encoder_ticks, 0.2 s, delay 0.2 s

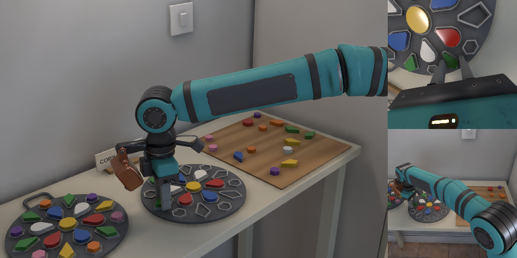R joints -44 20 83 0 77 -25, 637 548 26, 0 0 -100, -93 36 0, 32. Camera -45 1062 597, 67 -61 -42, -68 -74 -2
1552,2276,2991,2048,2920,1762,32

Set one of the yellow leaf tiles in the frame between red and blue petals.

1556,2267,2977,2048,2944,1761,32
